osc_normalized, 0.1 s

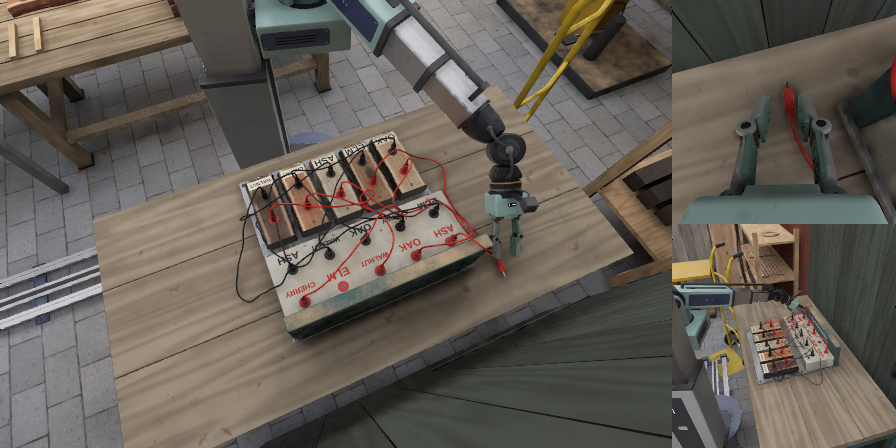R 428 -692 861, -1 -82 -58, -100 0 1, 30. Base. Camera 14 -905 1606, 5 41 -91, 99 -13 -1

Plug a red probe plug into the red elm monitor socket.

[-0.003, -0.014, -0.026, -0.005, -0.003, 0.009, 0.38, 0.000, 0.000, 0.000]
